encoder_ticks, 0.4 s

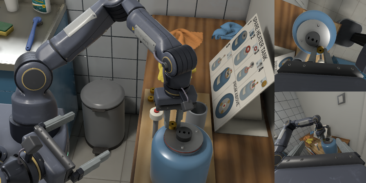R joints 5 -34 -12 143 67 56 81, 299 -138 1173, 63 77 -14, 74 -64 -21, 110. L joints 21 51 64 89 120 -87 -23, 491 111 983, 0 -1 -100, -97 -24 0, 23. Torso joints 504. Base. Camera 448 -663 1773, -6 75 -66, 100 10 2
2107,1658,1909,3673,2813,2682,2966,110,2290,2627,2781,3061,3414,1061,1792,23,504,0,0,2048

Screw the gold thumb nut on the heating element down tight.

2107,1659,1909,3673,2813,2682,2965,110,2287,2622,2775,3061,3420,1064,1846,38,504,0,0,2048
